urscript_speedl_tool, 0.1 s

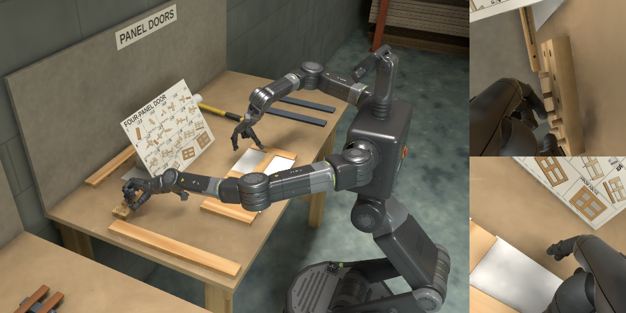R 65 1015 1545, 27 95 -13, -86 30 42, 96, tips 15 -12 123, 24 106 124, 6 106 125, -10 40 66, -21 39 59. L -371 1062 1236, -71 58 -40, 49 0 -87, 11, tips 17 -29 106, 17 -65 108, 6 -44 74, -10 -40 66, -21 -39 60. Base. Camera 1100, 1 57 82, 100 -1 0

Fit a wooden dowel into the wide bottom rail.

speedl(in_tool([0.000, 0.000, 0.000, 0.00, 0.00, 0.00]), a=5) # right
rq_move(0) # right
set_thumb([0.000, 0.000, 0.000]) # right
set_index([0.000, 0.000, 0.000]) # right
set_middle([0.000, 0.000, 0.000]) # right
set_ring([0.000, 0.000, 0.000]) # right
set_little([0.000, 0.000, 0.000]) # right
speedl(in_tool([0.030, -0.003, 0.014, 0.00, 0.00, 0.00]), a=5) # left
rq_move(226) # left
set_thumb([0.000, 0.000, 0.000]) # left
set_index([0.000, 0.000, 0.000]) # left
set_middle([0.000, 0.000, 0.000]) # left
set_ring([0.000, 0.000, 0.000]) # left
set_little([0.000, 0.000, 0.000]) # left
set_base([0.000, 0.000, 0.00])
